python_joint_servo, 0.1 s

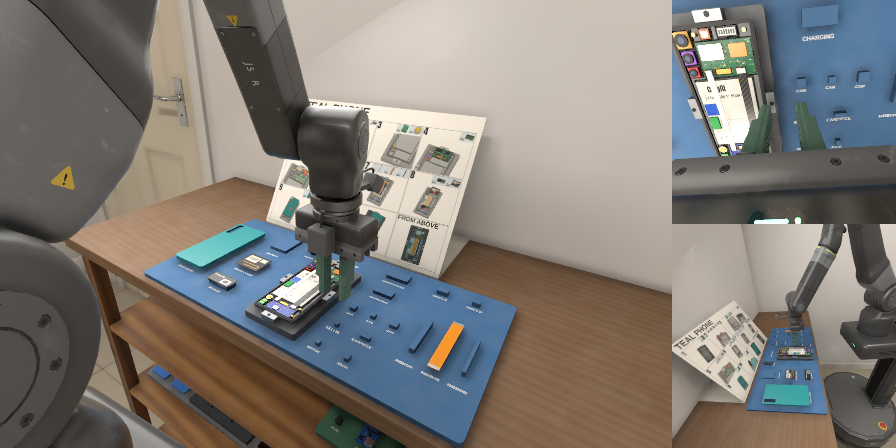R joints -9 44 106 0 30 15, 463 1 53, 0 0 -100, -11 -99 0, 25. Torso joints 487. Camera 44 -223 384, 80 43 -43, 48 -88 1
arm.servo_j([-0.162, 0.760, 1.856, 0.008, 0.529, 0.262])
arm.gripper.move(0.025)
torso.move(0.487)

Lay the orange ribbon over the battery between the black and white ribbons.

arm.servo_j([-0.046, 0.762, 1.847, 0.003, 0.535, 0.149])
